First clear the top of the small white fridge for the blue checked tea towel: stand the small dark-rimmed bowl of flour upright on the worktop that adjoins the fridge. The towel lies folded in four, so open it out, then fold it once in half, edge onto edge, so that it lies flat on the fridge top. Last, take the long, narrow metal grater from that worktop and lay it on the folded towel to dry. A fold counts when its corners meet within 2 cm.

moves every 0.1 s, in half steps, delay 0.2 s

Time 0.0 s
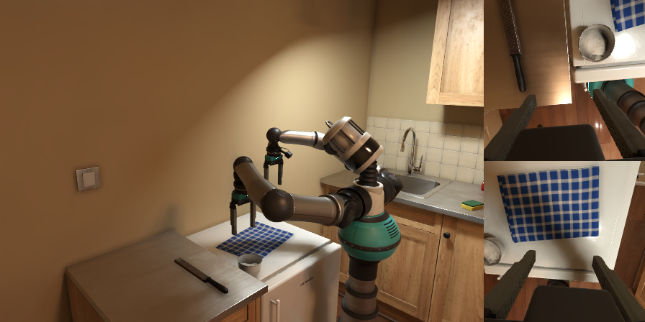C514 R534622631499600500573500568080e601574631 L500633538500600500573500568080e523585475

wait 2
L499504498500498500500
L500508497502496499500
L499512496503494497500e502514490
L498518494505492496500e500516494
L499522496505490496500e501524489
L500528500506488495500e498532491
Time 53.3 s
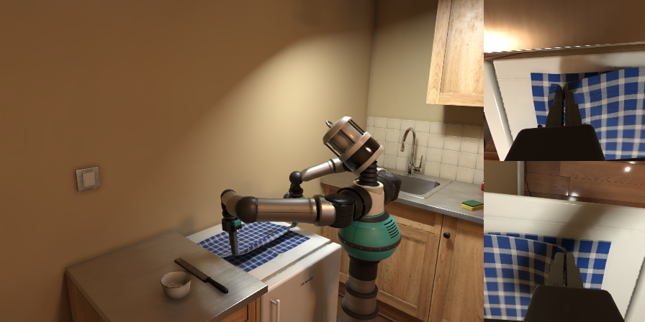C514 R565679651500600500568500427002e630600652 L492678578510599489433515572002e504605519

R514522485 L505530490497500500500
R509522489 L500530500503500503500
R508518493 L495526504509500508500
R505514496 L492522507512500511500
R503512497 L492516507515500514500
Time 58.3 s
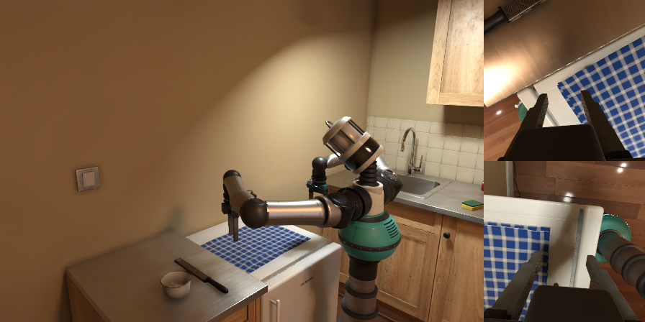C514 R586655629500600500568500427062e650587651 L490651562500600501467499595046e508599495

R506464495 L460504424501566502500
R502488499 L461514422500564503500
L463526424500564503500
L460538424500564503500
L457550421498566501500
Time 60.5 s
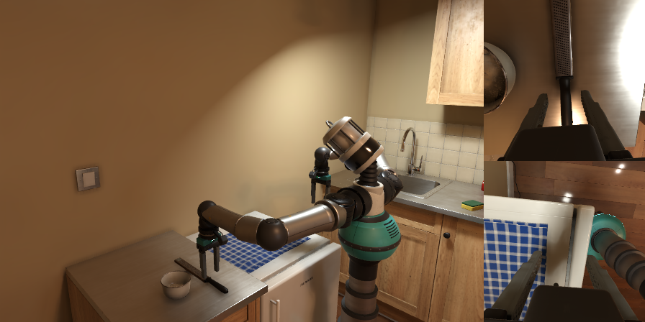C514 R588643627500600500568500427062e652583649 L470669524500600501572499569044e519606475

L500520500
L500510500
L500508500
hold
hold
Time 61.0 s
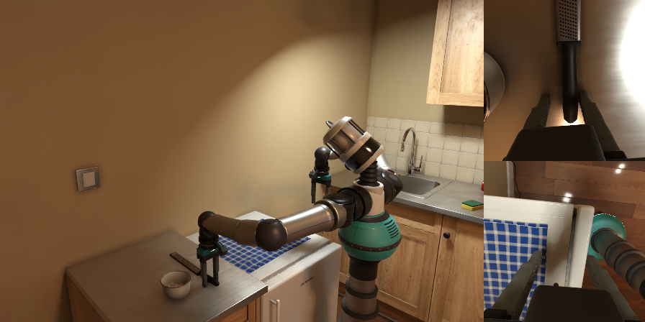C514 R588643627500600500568500427062e652583649 L470676524500600501572500569040e518607476

L500498506500500500504
L499492514
R500500500 L487488530502502499500
L473492542
Re500500500 L464498547500504500500e470488550
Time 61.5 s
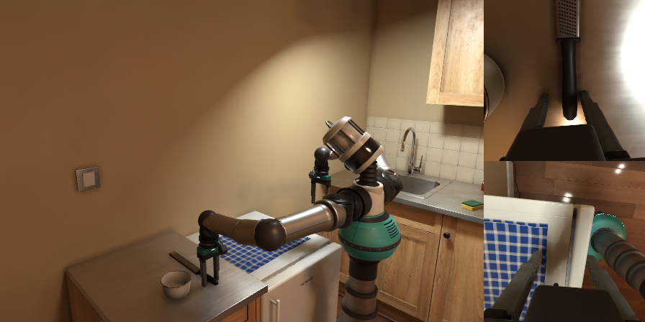C514 R588643627500600500568500427062e652583649 L470676525500600500572500569044e518607477

L464502544500504500496
L474506528
L489516512
L495512504
L498506501
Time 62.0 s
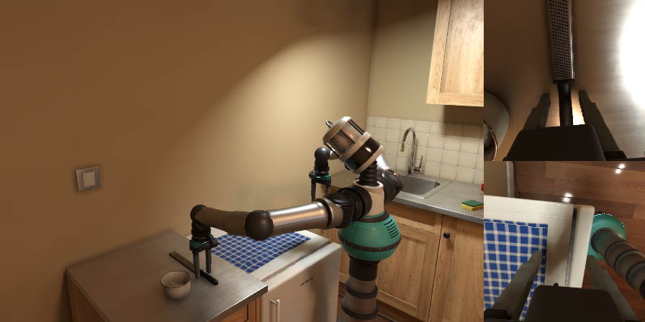C514 R588643627500600500568500427062e652583649 L462676536501600500574499567040e511605489

hold
L498506501501500502500
hold
hold
L498502501502500499496
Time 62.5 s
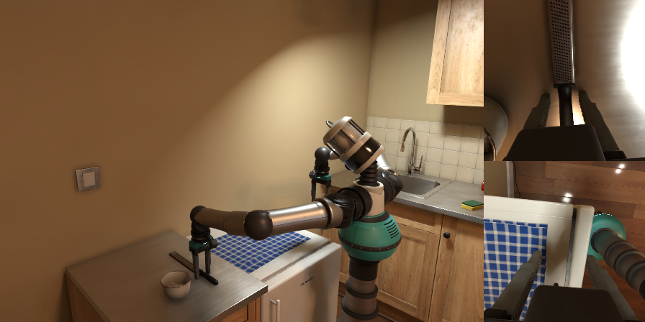C514 R588643627500600500568500427062e652583649 L462676536500600500574500568040e510605489

L498498501502500499460
hold
hold
hold
hold
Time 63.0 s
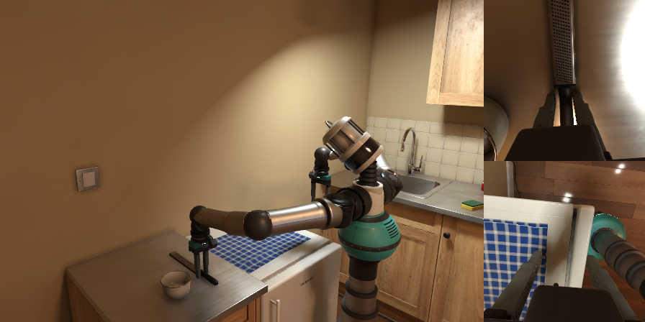C514 R588644627500600500568500427062e652583649 L462676537500600500574500568024e510605489

hold
hold
hold
L500500497
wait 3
L501482502
L503466503
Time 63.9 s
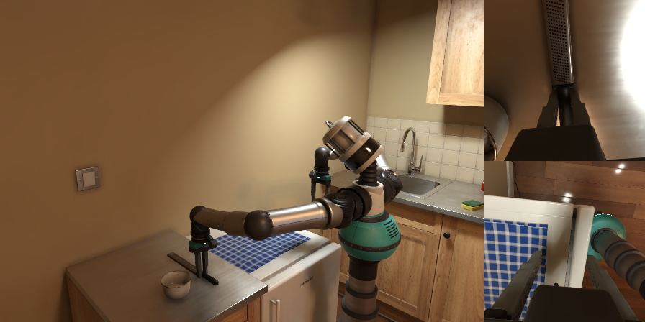C514 R588643627500600500568500427062e652583649 L462676536500600500574500568017e510605489

L505460509
L510462518500502500500
L531464547500508500500
L552468577500514500500
L562480592500520500500
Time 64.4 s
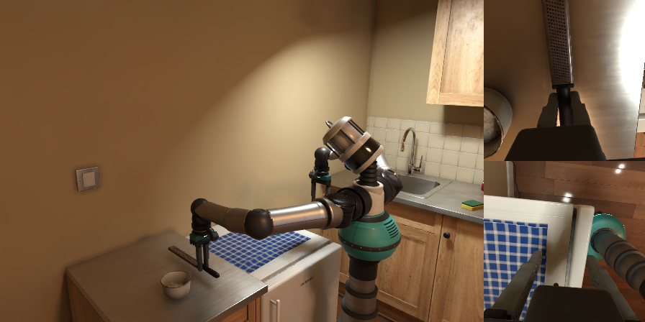C514 R588643627500600500568500427062e652583649 L463669538500600500574500567017e511604489

L562494595500526500500e484488546
L562506592500532500500e484490551
L561512591502538499500e485494556
L561520591502540499500e486498563
L558522590500540500500e488498569
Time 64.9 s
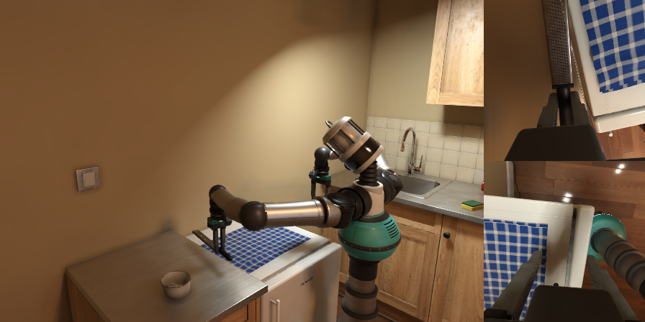C514 R588643627500600500568500427062e652583649 L478665561499600500586501550017e507601499

L560522593501538502500e490500580
L564522598501538502500
L567524601500536500500
L568526602500534500500
L560528593503530500500
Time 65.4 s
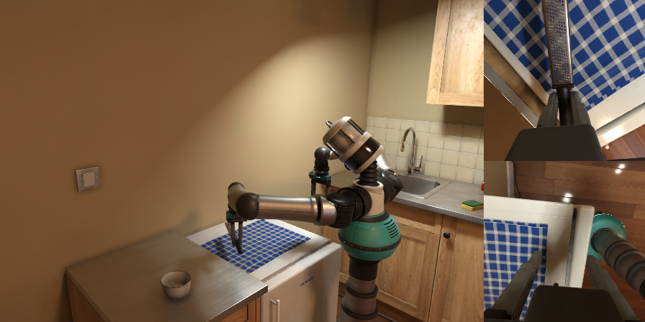C514 R588643627500600500568500427062e652583649 L496671586499600500599501516017e504601519

L549530577503526500500e516510573
L533532553500516500500
L522534534500508500500
L513540521501504502500
L506540513
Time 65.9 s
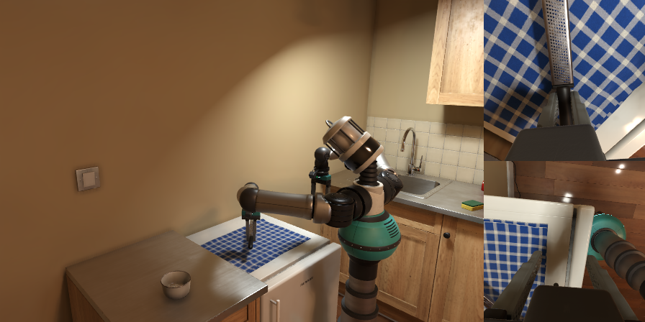C514 R588643627500600500568500427062e652583649 L511679609500600500600500490017e508605542

L504534507
L500526503
L500522500
L500518500
L500510500
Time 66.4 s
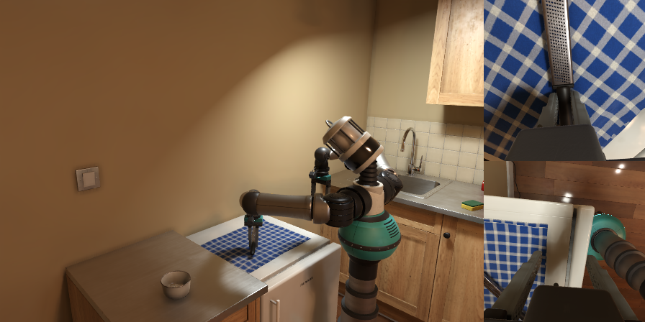C514 R588643627500600500568500427062e652583649 L513688612500600500599500488017e509610546

hold
hold
L500498500500500500525
L500494500500500500526
L500472500
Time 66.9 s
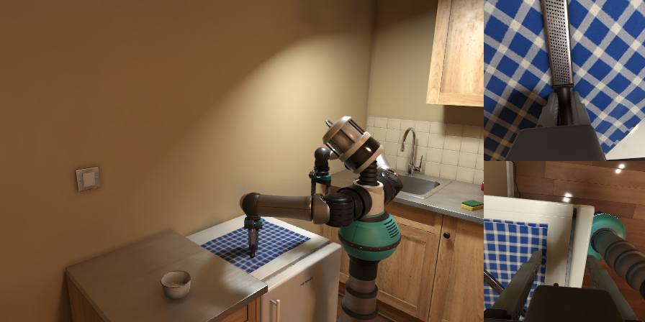C514 R588643627500600500568500427062e652583649 L513691612500600500599500488017e509611546

L502448499500500500518
L503436500
L500432497e498464491
L495432488e495460486
L487430476e492462470
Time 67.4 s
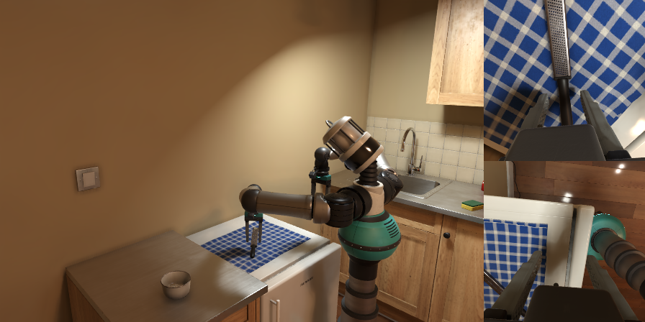C514 R588643627500600500568500427062e652583649 L513680612499600501599501488045e509607545

L477428456500500497500e488464450
L467424438
L459426416
L451424402
L442422388
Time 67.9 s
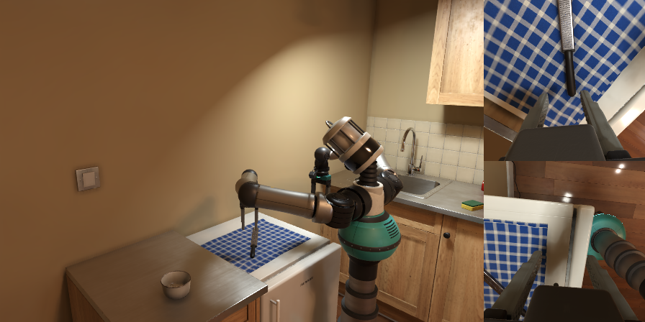C514 R588643627500600500568500427062e652583649 L507660601500600501599500488045e506597534

L442426391499502498500
L464454428
L486484475
hold
hold
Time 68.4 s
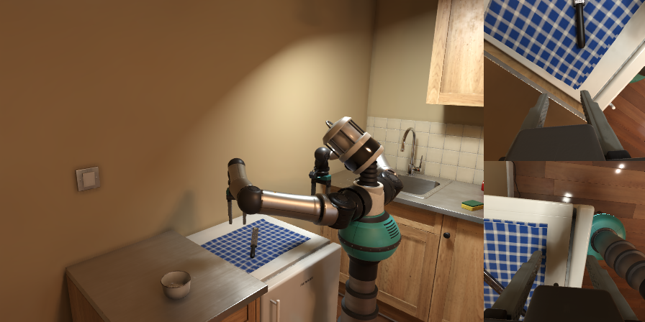C514 R588643627500600500568500427062e652583649 L494643577500600501599500488045e506593510

hold
hold
hold
hold
hold
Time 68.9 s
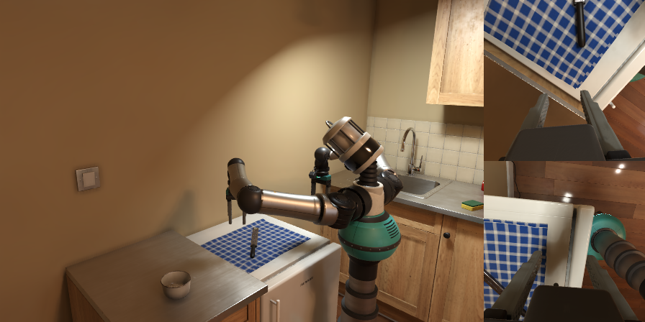C514 R588643627500600500568500427062e652583649 L494643577500600500599500488045e506593510

hold
hold
hold
hold
hold
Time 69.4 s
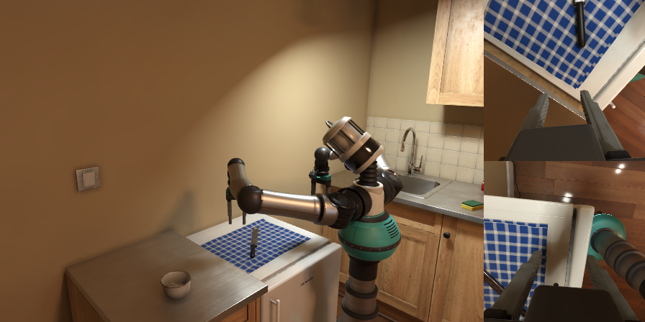C514 R588643627500600500568500427062e652583649 L494643577500600500599500488045e506593510

done
